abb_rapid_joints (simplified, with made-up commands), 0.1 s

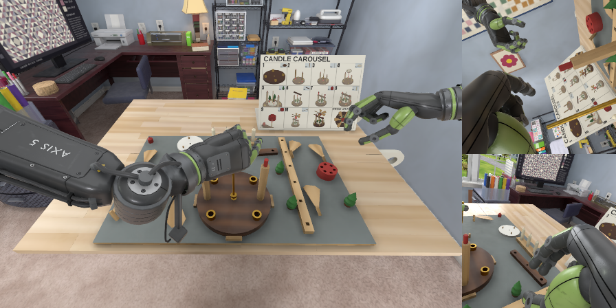R joints 68 74 -48 93 -50 65 159, 471 -285 239, -3 55 -84, 72 59 37, 27, tips 15 26 124, 24 68 125, 7 68 126, -10 40 66, -22 39 59. L joints 120 34 -118 140 4 -56 38, 442 -4 231, 96 -6 -29, 4 99 -10, 72, tips 15 12 123, 15 -106 123, 6 -44 74, -10 -40 66, -22 -40 59. Torso joints 425. Base. Head 0 42. Camera 106 -2 501, 74 0 -67, 0 -100 0
T_ROB_R: MoveAbsJ [67.8,73.7,-48.0,93.3,-50.0,65.2,158.9], v10, fine, tool0;
T_ROB_R: g_MoveTo 26.5;
T_ROB_R: Set_thumb [14.8,26.1,124.4];
T_ROB_R: Set_index [23.6,67.8,125.3];
T_ROB_R: Set_middle [6.5,67.5,125.6];
T_ROB_R: Set_ring [-9.8,40.2,66.0];
T_ROB_R: Set_little [-21.5,39.4,59.4];
T_ROB_L: MoveAbsJ [119.9,34.2,-117.9,140.4,3.8,-56.1,38.3], v10, fine, tool0;
T_ROB_L: g_MoveTo 71.8;
T_ROB_L: Set_thumb [14.9,12.0,122.8];
T_ROB_L: Set_index [15.0,-106.0,123.4];
T_ROB_L: Set_middle [6.4,-43.5,74.0];
T_ROB_L: Set_ring [-10.1,-40.2,65.7];
T_ROB_L: Set_little [-21.7,-39.5,59.4];
Set_torso [425.3];
Set_base [0.0,0.0,0.0];
Set_head [0.1,41.8];

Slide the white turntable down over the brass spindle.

T_ROB_R: g_MoveTo 26.1;
T_ROB_R: Set_thumb [14.9,26.0,124.5];
T_ROB_R: Set_index [23.5,67.3,125.3];
T_ROB_R: Set_middle [6.5,67.6,125.6];
T_ROB_R: Set_ring [-9.8,40.1,65.2];
T_ROB_R: Set_little [-21.3,39.4,59.4];
T_ROB_L: MoveAbsJ [120.0,34.4,-117.6,140.2,4.5,-56.1,38.6], v20, fine, tool0;
T_ROB_L: g_MoveTo 71.9;
T_ROB_L: Set_thumb [14.7,11.9,122.7];
T_ROB_L: Set_index [14.8,-105.6,123.3];
T_ROB_L: Set_middle [6.4,-43.6,73.7];
T_ROB_L: Set_ring [-10.1,-40.1,65.7];
T_ROB_L: Set_little [-21.8,-39.7,58.9];
Set_base [-0.1,0.2,0.0];
